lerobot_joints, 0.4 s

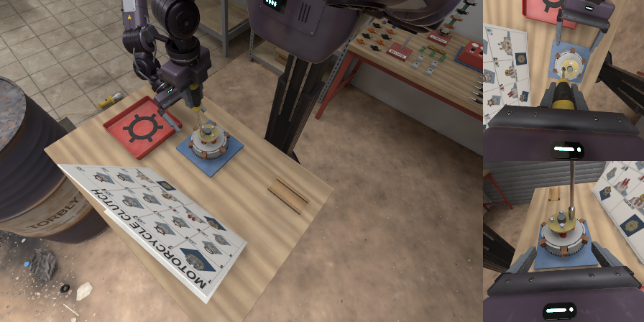R joints 76 73 -127 107 -14 34 -148, 341 -179 936, 0 84 -54, 100 0 0, 110. L joints 114 -4 -105 99 -70 21 110, 366 -95 1110, 0 1 -100, -99 -11 0, 29. Torso joints 861. Base. Camera 611 255 1539, -38 -28 -88, -65 76 4
{"right_j1.pos": 76.0, "right_j2.pos": 73.4, "right_j3.pos": -127.0, "right_j4.pos": 106.7, "right_j5.pos": -13.7, "right_j6.pos": 34.0, "right_j7.pos": -148.2, "right_grip.pos": 100, "left_j1.pos": 113.6, "left_j2.pos": -4.3, "left_j3.pos": -105.1, "left_j4.pos": 98.6, "left_j5.pos": -70.2, "left_j6.pos": 20.7, "left_j7.pos": 109.6, "left_grip.pos": 26, "t1.pos": 860.8, "forward.pos": 0.0, "left.pos": 0.0, "turn_left.pos": 0.0}

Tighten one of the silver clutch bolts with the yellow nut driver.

{"right_j1.pos": 76.0, "right_j2.pos": 73.4, "right_j3.pos": -127.0, "right_j4.pos": 106.7, "right_j5.pos": -13.8, "right_j6.pos": 34.0, "right_j7.pos": -148.2, "right_grip.pos": 100, "left_j1.pos": 111.6, "left_j2.pos": -3.8, "left_j3.pos": -103.9, "left_j4.pos": 97.7, "left_j5.pos": -72.2, "left_j6.pos": 19.6, "left_j7.pos": 142.0, "left_grip.pos": 0, "t1.pos": 860.8, "forward.pos": 0.0, "left.pos": 0.1, "turn_left.pos": 0.0}
